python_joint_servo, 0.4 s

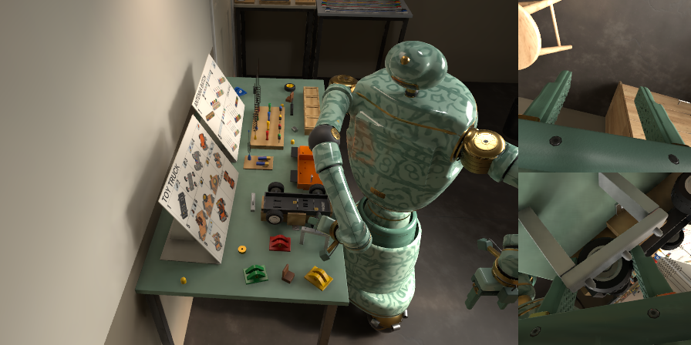R joints 109 -21 -132 56 -117 145 -21, 452 -41 59, -30 -73 -61, 56 -66 50, 55. L joints 80 85 -61 113 130 -118 -69, 421 443 123, 0 0 -100, -69 72 0, 71. Torso joints 231. Base. Camera 1183 397 1017, -54 -52 -66, -69 72 0
right.servo_j([1.903, -0.363, -2.297, 0.972, -2.035, 2.530, -0.359])
right.gripper.move(0.055)
left.servo_j([1.393, 1.485, -1.071, 1.974, 2.275, -2.058, -1.202])
left.gripper.move(0.071)
torso.move(0.231)
base.move(0.000, 0.000, 0.000)

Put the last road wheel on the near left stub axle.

right.servo_j([1.910, -0.327, -2.268, 1.041, -2.036, 2.516, -0.303])
right.gripper.move(0.045)
